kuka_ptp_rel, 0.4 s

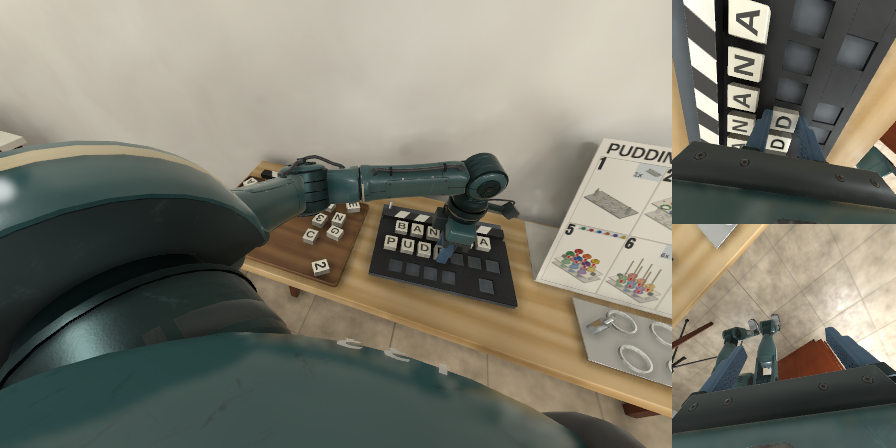R joints 89 78 -66 132 -74 106 -124, 307 -300 246, 0 1 -100, 0 -100 -1, 110. L joints 58 25 -63 83 60 -98 -12, 509 137 33, 0 2 -100, -87 -49 -1, 33. Torso joints 431. Base. Head 45 47. Camera 85 56 509, 48 48 -73, 70 -71 0

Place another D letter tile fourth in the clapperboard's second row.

L: PTP_REL {A1 -0.01, A2 0.02, A3 0.01, A4 0.06, A5 0.00, A6 -0.01, A7 0.03}
L: GRIP(48.4)
